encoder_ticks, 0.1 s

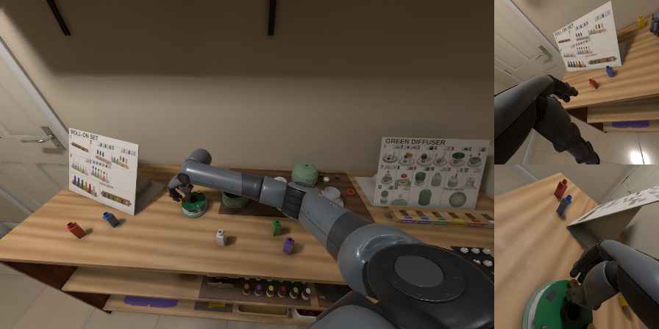R joints 54 27 -52 77 61 -58 -4, 664 6 65, -1 -1 -100, 59 81 -2, 19, tips 17 29 124, 25 65 124, 6 65 124, -13 41 67. L joints -6 57 37 135 67 -99 20, 427 427 292, 0 1 -100, -100 0 0, 96, tips 17 13 122, 29 -106 123, 6 -107 125, -18 -107 121. Torso joints 704. Base. Head -25 38. Camera 128 -37 612, 71 -33 -62, -43 -90 0
2667,2357,1462,2925,2741,1390,1997,19,17,29,124,25,65,124,6,65,124,-13,41,67,1981,2696,2468,3581,2805,918,2272,96,17,13,122,29,-106,123,6,-107,125,-18,-107,121,704,0,0,2048,1761,2483

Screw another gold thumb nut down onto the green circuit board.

2742,2311,1492,2757,2980,1314,1588,19,17,29,124,25,64,124,6,64,124,-13,41,66,1981,2697,2468,3581,2805,918,2272,96,17,13,122,29,-106,123,6,-107,125,-18,-107,121,704,0,0,2048,1763,2483
